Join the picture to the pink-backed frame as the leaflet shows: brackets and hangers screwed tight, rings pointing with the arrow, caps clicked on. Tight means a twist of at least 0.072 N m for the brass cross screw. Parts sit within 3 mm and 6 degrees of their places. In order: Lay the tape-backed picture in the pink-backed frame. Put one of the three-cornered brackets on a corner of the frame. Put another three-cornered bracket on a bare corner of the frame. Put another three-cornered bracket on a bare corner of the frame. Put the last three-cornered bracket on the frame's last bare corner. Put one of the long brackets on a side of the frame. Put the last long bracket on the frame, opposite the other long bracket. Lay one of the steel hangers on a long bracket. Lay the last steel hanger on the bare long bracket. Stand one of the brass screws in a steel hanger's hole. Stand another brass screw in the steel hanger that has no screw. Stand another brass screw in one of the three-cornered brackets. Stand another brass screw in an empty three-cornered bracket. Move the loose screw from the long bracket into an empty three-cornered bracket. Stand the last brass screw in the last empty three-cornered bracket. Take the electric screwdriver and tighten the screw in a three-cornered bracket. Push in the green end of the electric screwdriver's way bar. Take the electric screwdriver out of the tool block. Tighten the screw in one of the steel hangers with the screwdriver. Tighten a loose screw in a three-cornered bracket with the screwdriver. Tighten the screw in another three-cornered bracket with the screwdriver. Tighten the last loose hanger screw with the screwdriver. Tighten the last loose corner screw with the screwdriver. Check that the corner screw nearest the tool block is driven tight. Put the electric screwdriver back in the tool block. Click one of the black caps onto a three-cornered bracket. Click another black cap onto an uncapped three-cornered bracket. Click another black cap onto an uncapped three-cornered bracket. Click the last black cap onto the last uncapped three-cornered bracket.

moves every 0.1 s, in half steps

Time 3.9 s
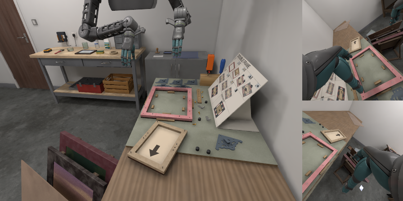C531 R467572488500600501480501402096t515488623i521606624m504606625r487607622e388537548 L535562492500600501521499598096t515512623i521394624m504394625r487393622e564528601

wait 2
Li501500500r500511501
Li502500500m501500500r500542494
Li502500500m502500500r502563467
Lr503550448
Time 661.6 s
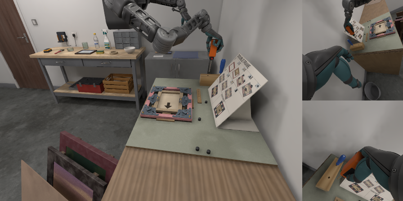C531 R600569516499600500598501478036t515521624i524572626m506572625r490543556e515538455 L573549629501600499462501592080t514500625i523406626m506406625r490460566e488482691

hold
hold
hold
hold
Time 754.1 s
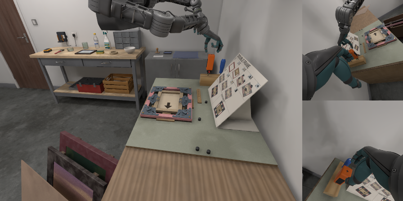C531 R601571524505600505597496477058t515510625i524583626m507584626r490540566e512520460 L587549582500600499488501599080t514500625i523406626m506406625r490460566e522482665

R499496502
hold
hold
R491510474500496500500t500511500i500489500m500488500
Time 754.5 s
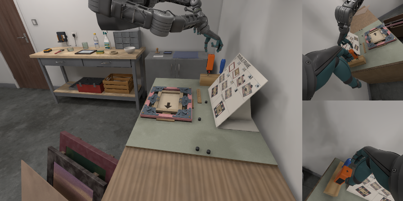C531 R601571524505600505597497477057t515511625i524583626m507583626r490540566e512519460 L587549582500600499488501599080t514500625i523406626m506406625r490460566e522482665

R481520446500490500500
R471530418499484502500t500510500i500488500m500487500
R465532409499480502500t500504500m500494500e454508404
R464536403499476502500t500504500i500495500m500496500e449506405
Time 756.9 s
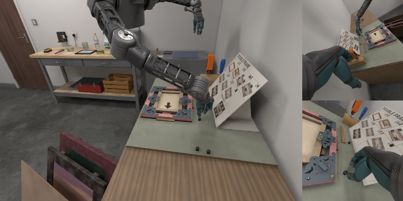C531 R560624415499600501568500574026t515526624i524567625m507567625r490540566e471533416 L587549582500600499488501599080t514500625i523406626m506406625r490460566e522482665

R498512492
hold
hold
hold
R498508503
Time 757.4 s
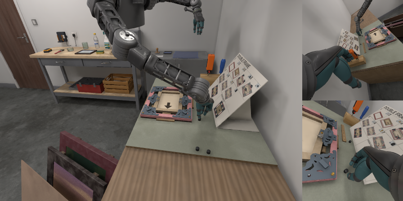C531 R560625415499600500567501574026t515526624i524567625m507567625r490540566e472534418 L587549582500600499488501599080t514500625i523406626m506406625r490460566e522482665

R494518505
R494526508
R497528505
R499524502
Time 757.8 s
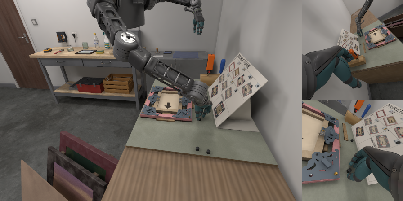C531 R559629416499600500567501574026t515526624i524567625m507567625r490540566e473536420 L587549582500600499488501599080t514500625i523406626m506406625r490460566e522482665

R500518500
R500510500
hold
R498502499
Rt500502500m500499500
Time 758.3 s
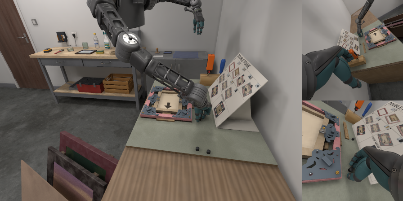C531 R559632416499600500567501574026t515526624i524567625m507567625r490540566e474537421 L587549582500600499488501599080t514500625i523406626m506406625r490460566e522482665

Rt500507499i500498500m500496499r500500498
Rt500511498i499496499m500495498r500500497
Rt500509498r500500497
Ri500496500m500497500r500500497
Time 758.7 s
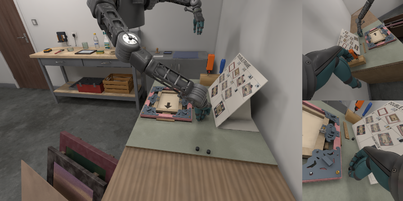C531 R559632416499600500567501574012t515536622i523564624m507563623r490540563e474537421 L587549582500600499488501599080t514500625i523406626m506406625r490460566e522482665

Ri500497500r500500497
Ri500498500r500500497
Ri500497500m500498500r500500497
Rt500501500r500501497
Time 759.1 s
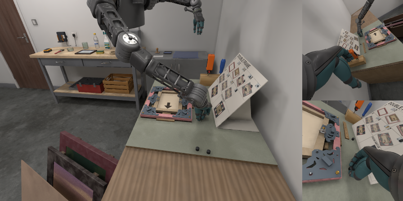C531 R559632416499600500567501574010t515536622i523563625m507560624r490540559e474537421 L587549582500600499488501599080t514500625i523406626m506406625r490460566e522482665

R500500500t500502500
Ri500497499m500499500r500501498
Rt501503500m500498500r500501498
R497498501i500497499
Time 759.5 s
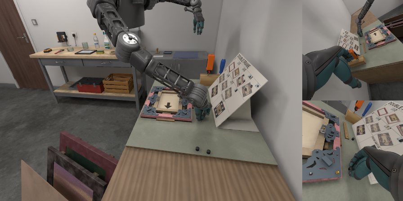C531 R559632416499600500567501574009t515537623i524562625m507559624r490542556e474537421 L587549582500600499488501599080t514500625i523406626m506406625r490460566e522482665

Rt501504499r499501499
Ri499496500m500498500
Rr500501500
Ri499496499
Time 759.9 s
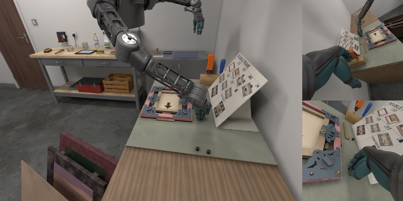C531 R559631416499600500567501574008t516537623i523562626m507558625r490543556e473537421 L587549582500600499488501599080t514500625i523406626m506406625r490460566e522482665

Rt500505499i500495498
hold
hold
Rt501506498i499496499
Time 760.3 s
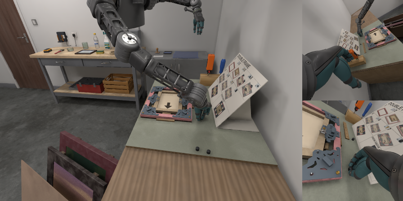C531 R559631416499600500567501574007t515537623i524561625m507558625r490543556e473537421 L587549582500600499488501599080t514500625i523406626m506406625r490460566e522482665

R500496500
R499482502
R492466504t502504499
R477452513t502503500i499497500r500500501
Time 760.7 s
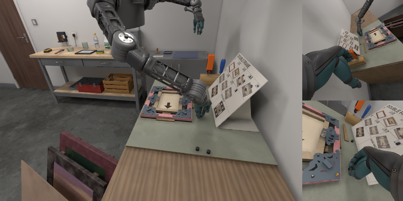C531 R558627417499600500567501574007t515537623i524561625m507558625r490543556e471535418 L587549582500600499488501599080t514500625i523406626m506406625r490460566e522482665

R459448525
R438454538t501504499i499496499r500499502
R425470546t501505498e418468457
R420490550t501506498i499495498e425474468
